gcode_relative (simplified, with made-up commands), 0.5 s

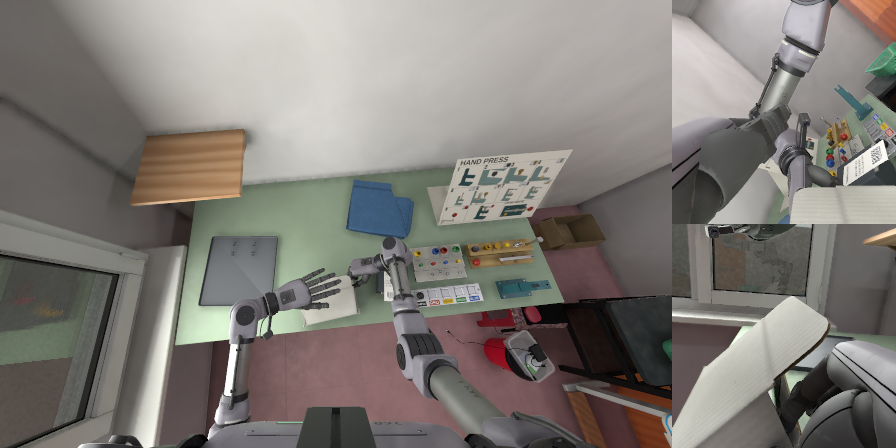R 307 -61 104, -51 31 -80, 20 95 24, 0, tips 15 39 122, 21 51 124, 5 45 63, -12 43 56, -28 40 50. L 276 66 222, 31 -46 -83, -18 83 -53, 27, tips 58 -102 76, 30 -140 101, 5 -148 107, -19 -139 103, -43 -117 91. Base. Head 0 69. Camera 216 0 986, 36 0 -93, 0 -100 0

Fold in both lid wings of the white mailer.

T2 G91 G1 X0.0 Y0.0 Z0.0 A0.0 B0.0 C0.0 S0.0
T2 M100 (thumb) -36.7 53.6 3.9
T2 M100 (index) -9.0 85.3 21.4
T2 M100 (middle) 0.0 100.5 -32.6
T2 M100 (ring) 8.5 101.8 -32.1
T2 M100 (little) 15.6 77.7 -27.3
